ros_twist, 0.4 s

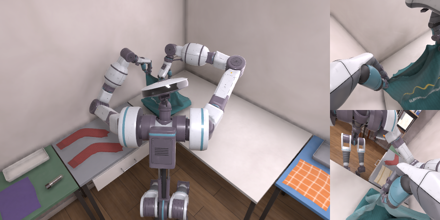R 572 34 329, 10 -10 -99, -73 67 -14, 0, tips 19 40 152, 30 54 152, 6 57 153. L 730 199 327, 11 -8 -99, -73 67 -14, 0, tips 21 -50 155, 30 -68 156, 5 -62 155. Base. Camera -788 -133 1292, 74 10 -66, 9 -99 -5

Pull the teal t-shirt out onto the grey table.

right_twist: {linear: {x: -0.063, y: 0.057, z: 0.033}, angular: {x: -0.12, y: -0.12, z: 0.00}}
right_gripper: {position: 0.000}
right_thumb: {thumb_x: 0.000, thumb_y: 0.000, thumb_z: 0.000}
right_index: {index_x: 0.000, index_y: 0.000, index_z: 0.000}
right_middle: {middle_x: 0.000, middle_y: 0.000, middle_z: 0.000}
left_twist: {linear: {x: -0.064, y: 0.059, z: 0.033}, angular: {x: -0.11, y: -0.12, z: 0.00}}
left_gripper: {position: 0.000}
left_thumb: {thumb_x: 0.000, thumb_y: 0.000, thumb_z: 0.000}
left_index: {index_x: 0.000, index_y: 0.000, index_z: 0.000}
left_middle: {middle_x: 0.000, middle_y: 0.000, middle_z: 0.000}
cmd_vel: {linear: {x: 0.000, y: 0.000}, angular: {z: 0.000}}
